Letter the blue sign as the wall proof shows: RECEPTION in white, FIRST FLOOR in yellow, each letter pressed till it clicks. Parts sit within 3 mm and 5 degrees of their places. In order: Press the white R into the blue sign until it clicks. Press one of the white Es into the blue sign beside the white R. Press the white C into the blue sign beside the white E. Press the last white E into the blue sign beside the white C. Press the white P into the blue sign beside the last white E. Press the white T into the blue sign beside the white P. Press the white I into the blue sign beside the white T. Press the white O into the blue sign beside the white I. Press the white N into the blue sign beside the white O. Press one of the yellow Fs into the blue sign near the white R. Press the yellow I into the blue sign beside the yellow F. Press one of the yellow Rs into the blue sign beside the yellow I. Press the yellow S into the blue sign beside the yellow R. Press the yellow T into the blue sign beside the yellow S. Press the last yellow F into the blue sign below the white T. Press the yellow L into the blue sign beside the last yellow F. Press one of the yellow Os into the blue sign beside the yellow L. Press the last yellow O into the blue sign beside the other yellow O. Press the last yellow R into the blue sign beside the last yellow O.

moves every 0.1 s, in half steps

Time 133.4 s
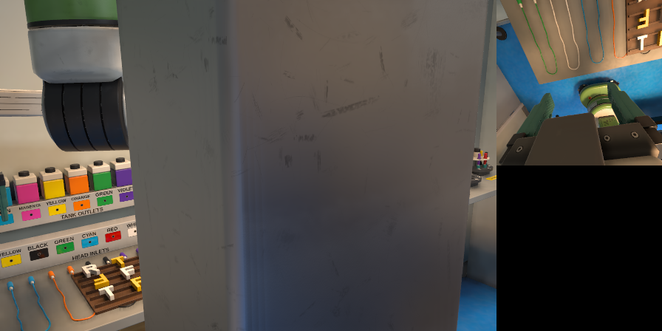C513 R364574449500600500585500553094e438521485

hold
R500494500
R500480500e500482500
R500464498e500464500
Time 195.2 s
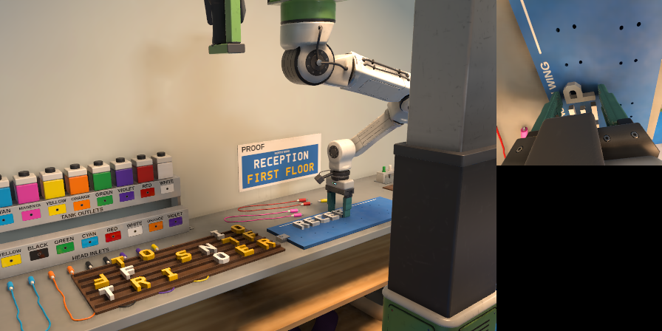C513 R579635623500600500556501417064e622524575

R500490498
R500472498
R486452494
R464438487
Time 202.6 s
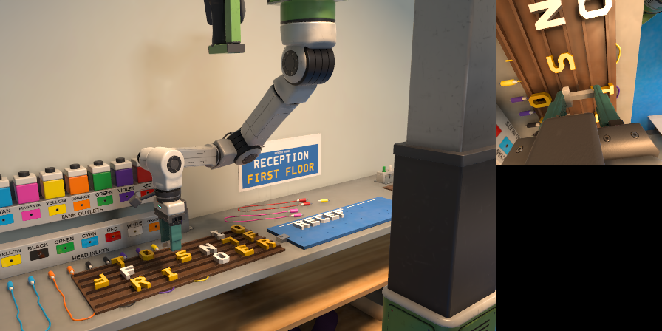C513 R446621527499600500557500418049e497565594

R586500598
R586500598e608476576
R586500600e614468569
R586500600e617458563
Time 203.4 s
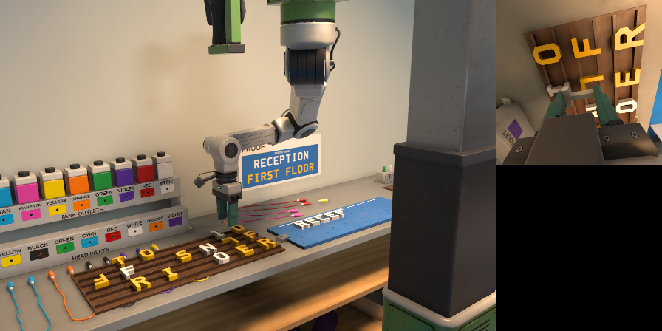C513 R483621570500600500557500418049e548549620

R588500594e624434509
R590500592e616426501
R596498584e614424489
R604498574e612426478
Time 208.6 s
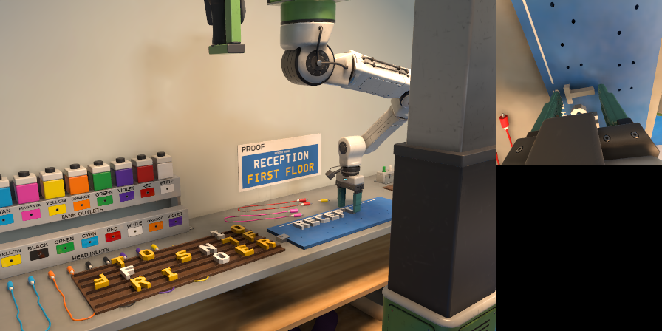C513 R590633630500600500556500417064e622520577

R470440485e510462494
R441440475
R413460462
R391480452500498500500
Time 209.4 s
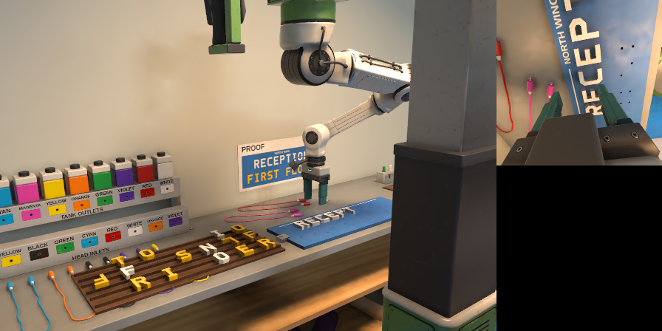C513 R553621614500600501557500418064e618519586

R385500451e449558553
R385500451e441564555
R387500449e429568556
R387500449498498500500e419570554
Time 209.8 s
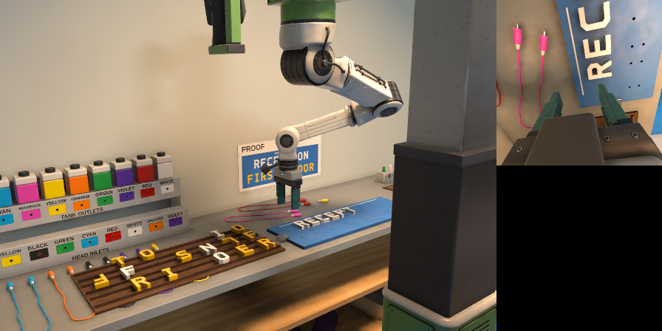C513 R528621603500600500557500418064e605532598

R387500451e409572550
R387500449e399574542
R387500447e391572536
R387500445e383568527
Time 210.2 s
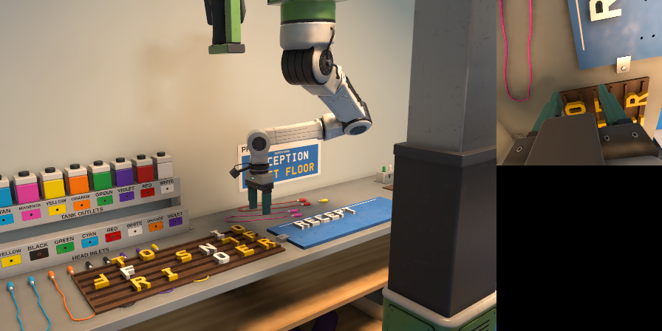C513 R503621592500600500557500418064e583548608

R387500445e378566517
R393498446e380558509
R401500450e388550500
R419508460e408538492
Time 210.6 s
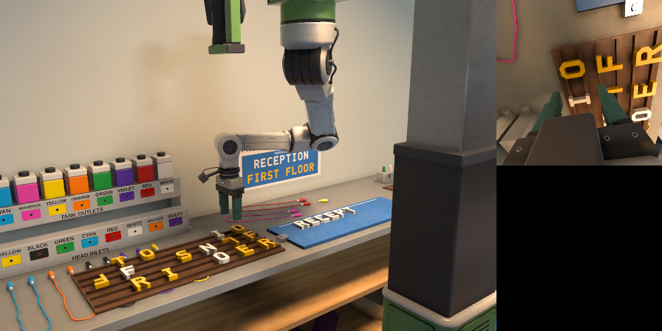C513 R480621580501600499557499418064e557561610

R441526471e438528487
R466534485e466520487
R486530494e490512490
R498520498500498502500e502506494
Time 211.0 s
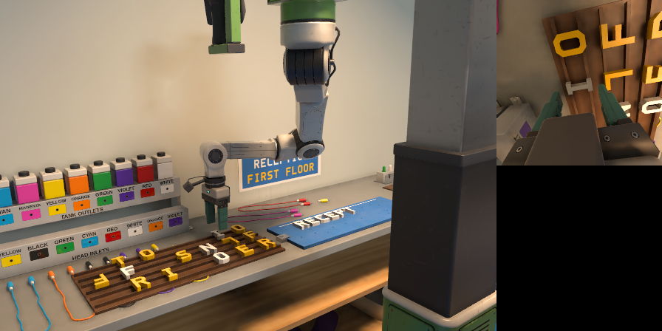C513 R471627576500600500557499418064e548566607

hold
hold
hold
R500508500
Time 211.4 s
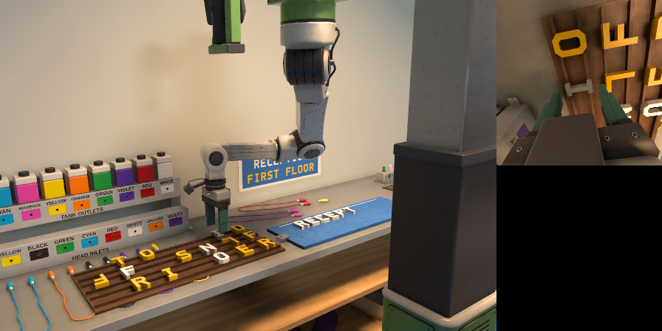C513 R472628576500600500558500419064e549566607

R500518500
R500522500
R500522500
R500520500
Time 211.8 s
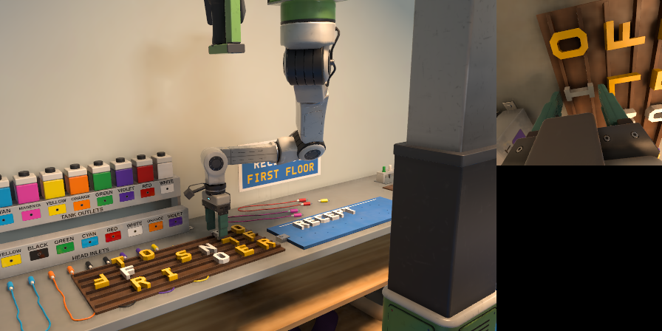C513 R471632576500600500558500419064e549566606

R500514500500500500460
R500506500500500500460
R500500500500500500460
hold
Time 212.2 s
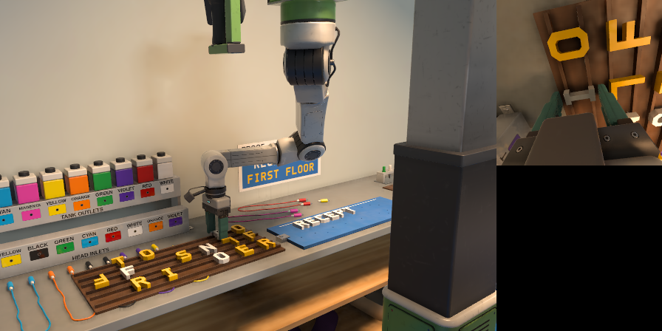C513 R472634576500600500558500419063e549567606

hold
R500500500500500500460
R500500500500500500490
R500500500500500500490
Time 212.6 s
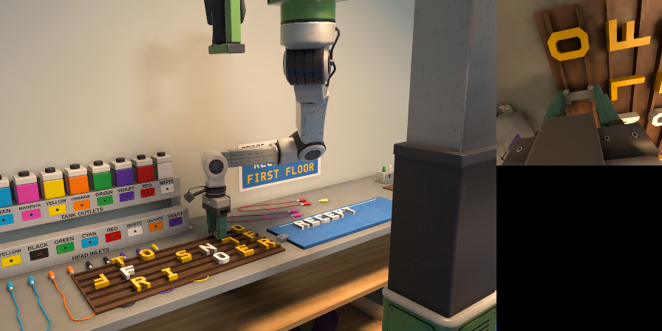C513 R471634576500600500558500419049e549567606

R500496500502500500490
R502484500
R504466502500500500500e506494504
R522448510e524484511
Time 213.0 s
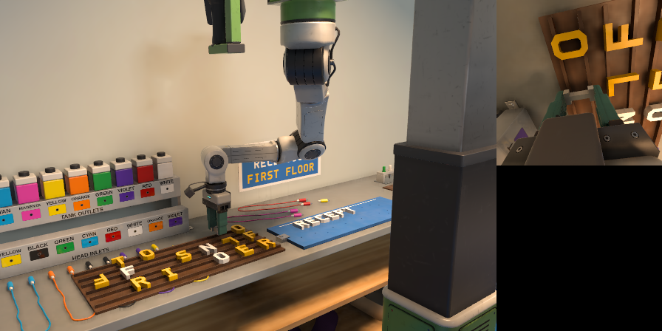C513 R472629576500600500558500419049e549566607

R544440521e546470519
R575454536e578458518
R597474546e608450510
R609490552e620442497
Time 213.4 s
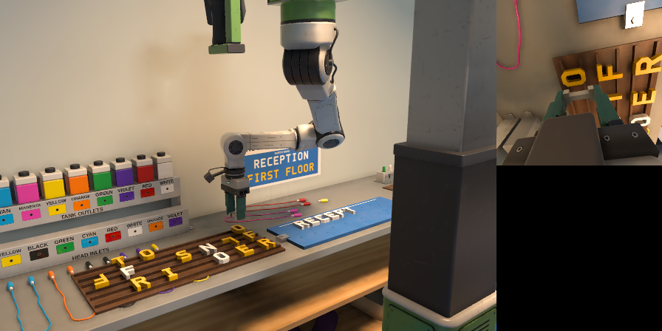C513 R487621583500600500558501419049e565558610

R611496554e622436487
R611500554e618434477
R611500554500502500500e611432468
R611500554e603428462
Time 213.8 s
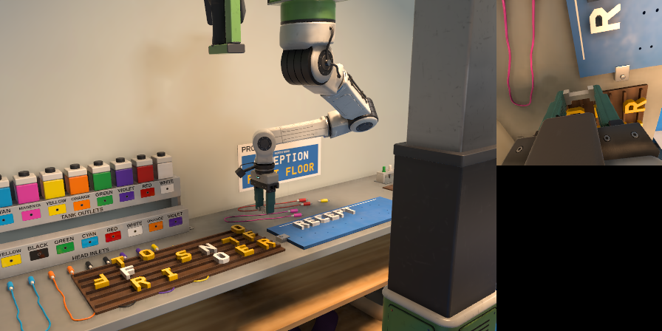C513 R514621596499600500557501418049e591543605

R611500554e593428456
R613500551e583428450
R613498551e573432446
R611498552e561436449
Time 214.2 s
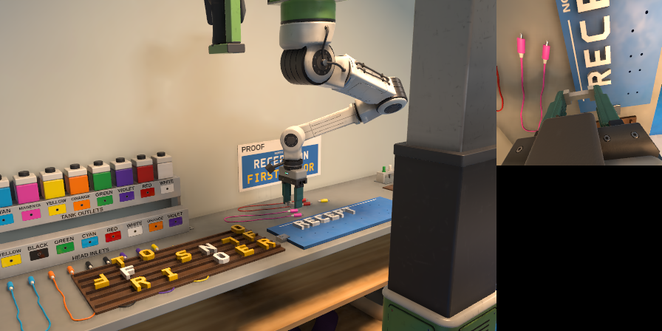C513 R538621608500600500557500418049e610528595

R611500552e551442451
R613500551500502498500e543448453
R611500554e535456457
R611500554e529464459
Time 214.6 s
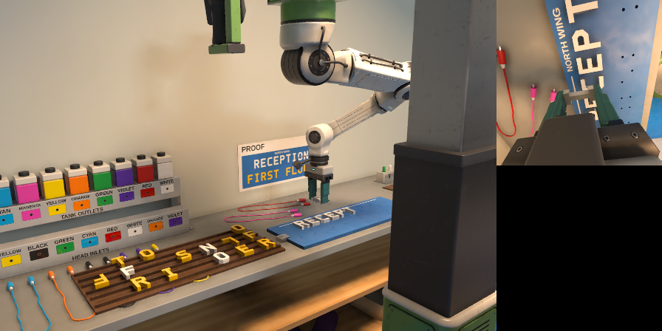C513 R562621619500600500557500417049e619516585

R611498552e523474461
R613498551e517482468
R611500552e513492472
R603502548
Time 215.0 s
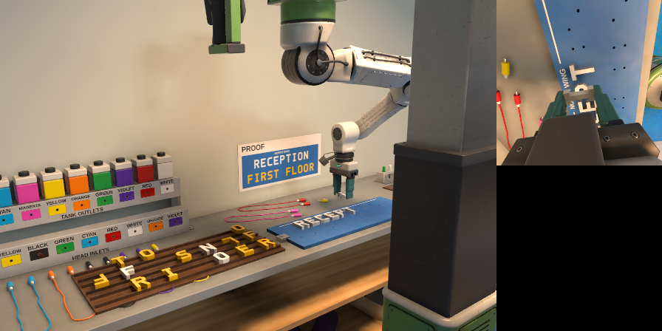C513 R587621631500600500556500417049e624512577

R591506544
R569524532500500500500
R542540519
R518540508
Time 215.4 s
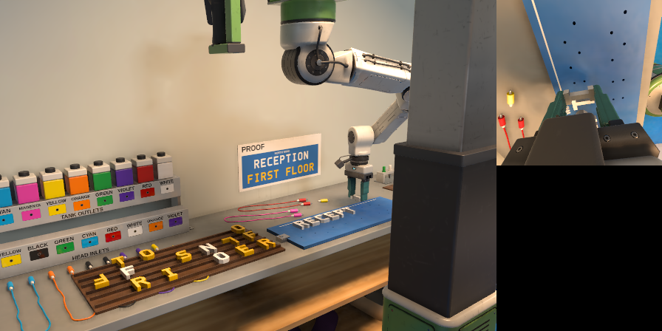C513 R599627637500600500556500417049e623517576

R504528502
R500514500
hold
hold
hold
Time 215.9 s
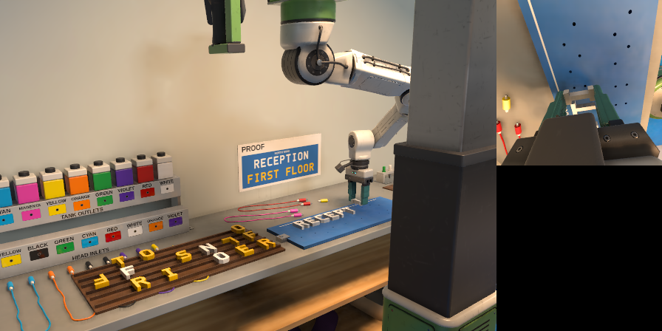C513 R600630637500600500556500417049e623519577

R500510498
R500520498
R498520500
R498514500
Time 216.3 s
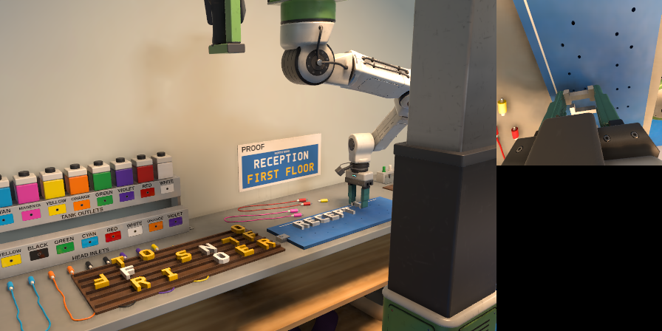C513 R600633637500600500556500417049e622522577

R500512500
R500512500
R500514500
R500516500
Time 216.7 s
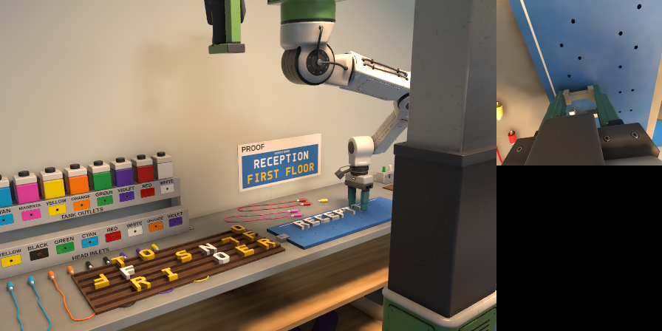C513 R600636637500600500556500417049e621524577

R500518500
R500526498
R500528500
R500528500
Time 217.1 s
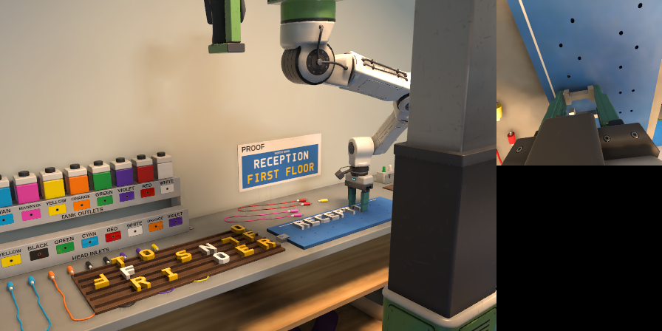C513 R600636637500600500556500417049e621524578

R500514500
R500500500
R500496500
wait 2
R500496500500500500515
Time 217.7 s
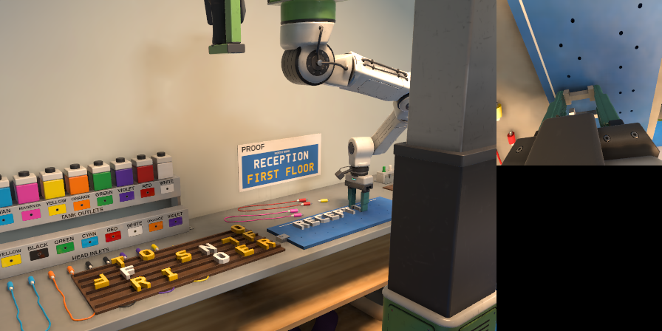C513 R600636637500600500556500417049e621524578

hold
hold
hold
hold
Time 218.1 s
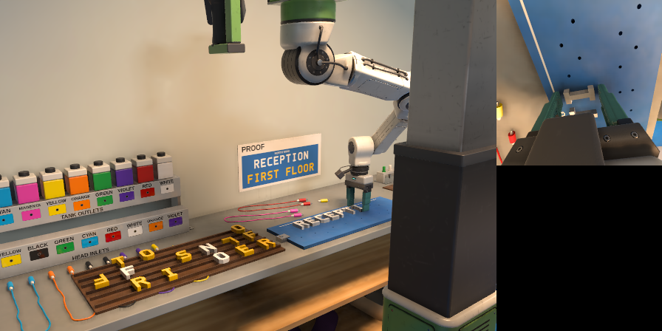C513 R600635637500600500556500417064e621523578

hold
R498492500
R498474500
R488454494
R470438485e516456486
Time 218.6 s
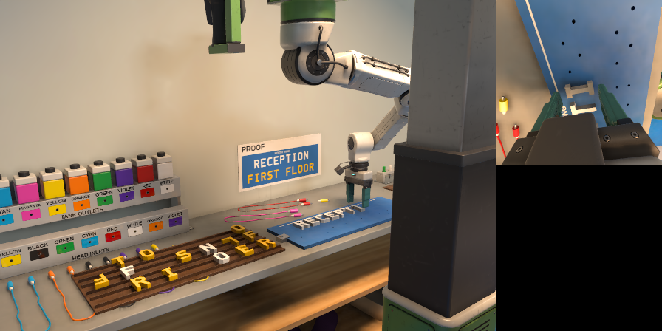C513 R598630636500600500556500417064e623519577

R441442471
R411460458500500500500
R393480450
R387492447
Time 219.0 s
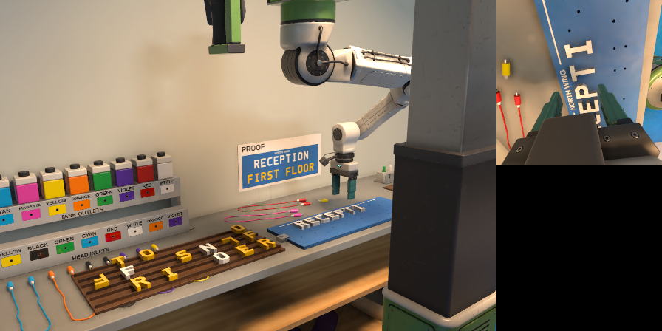C513 R581621628500600500556500417064e623512578

R387498447e481516534
R385500447e479530534
R385500447e473536541
R387500447e465542547
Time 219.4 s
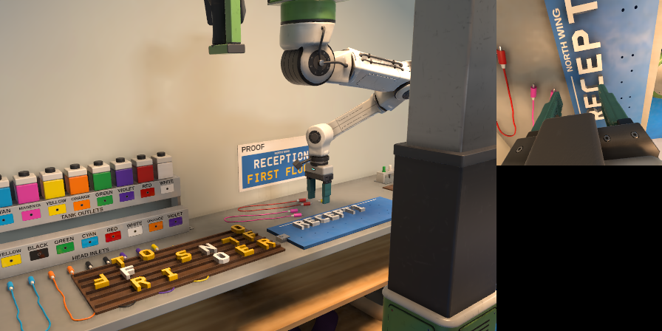C513 R556621616500600500557500418064e619517586

R385500447e457550551
R385500447500498500500e447558553
R385500447e437566553
R387500447e427570552
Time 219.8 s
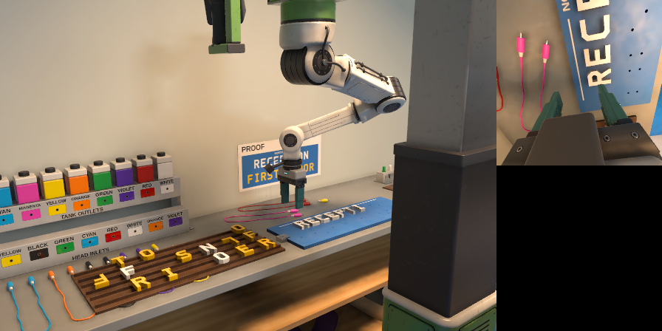C513 R535621606500600500557500418064e607529597

R387500447e415574550
R387500447e405572548
R389500440e399572540
R394500432e395572528
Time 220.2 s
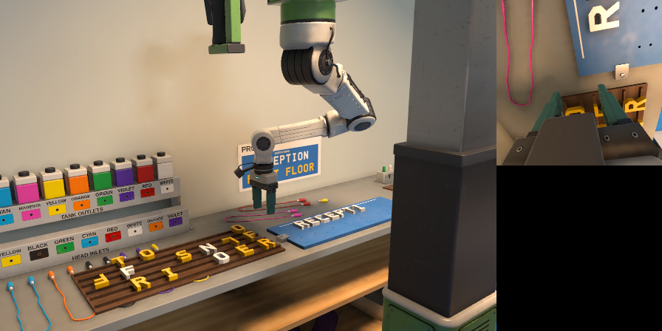C513 R507621593500600500557500418064e587545607

R402500422e394572514
R412500412e394572502
R422498402e396570488
R434500393
